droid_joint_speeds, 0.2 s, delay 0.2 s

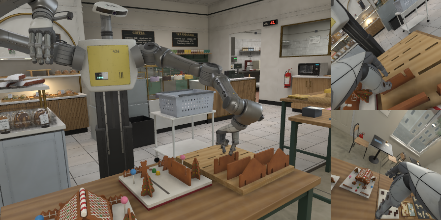R joints 86 70 -55 106 -104 87 -124, 603 -200 1323, 0 0 -100, 100 0 0, 104, tips 9 -10 133, 25 112 135, 7 113 135, -11 113 131. L joints 53 53 -63 57 103 -105 -145, 565 474 910, -5 -2 -100, 92 38 -5, 9, tips 16 -32 134, 17 -68 135, 7 -47 80, -11 -43 71. Torso joints 861. Base. Camera 1492 -14 1298, -96 22 -19, 23 97 -4

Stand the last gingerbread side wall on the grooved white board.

[0.00, 0.00, 0.00, 0.00, 0.00, 0.00, 0.00, 0.00, 0.000, 0.000, 0.000, 0.000, 0.000, 0.000, 0.000, 0.000, 0.000, 0.000, 0.000, 0.000, -0.03, -0.10, -0.02, -0.15, -0.07, 0.04, -0.10, 0.92, 0.000, 0.000, 0.000, 0.000, 0.000, 0.000, 0.000, 0.000, 0.000, 0.000, 0.000, 0.000, 0.000, 0.000, 0.000, 0.00]
